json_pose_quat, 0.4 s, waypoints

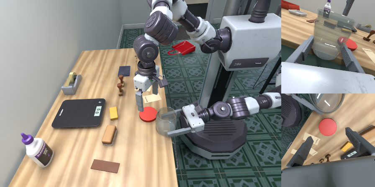R 403 -537 105, 3 0 -100, 84 -54 3, 104. L 473 -468 23, 19 -98 -10, -98 -19 0, 81. Camera 883 -529 591, -73 -6 -68, -1 100 -7
{"right": {"position": [0.403, -0.537, 0.105], "rotation": [0.007, 0.876, 0.482, 0.013], "gripper": 0.104}, "left": {"position": [0.473, -0.468, 0.023], "rotation": [0.425, 0.573, -0.473, 0.517], "gripper": 0.081}}

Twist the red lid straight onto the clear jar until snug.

{"right": {"position": [0.400, -0.541, 0.038], "rotation": [0.002, 0.862, 0.507, 0.002]}, "left": {"position": [0.473, -0.467, 0.025], "rotation": [0.424, 0.572, -0.473, 0.518], "gripper": 0.075}}
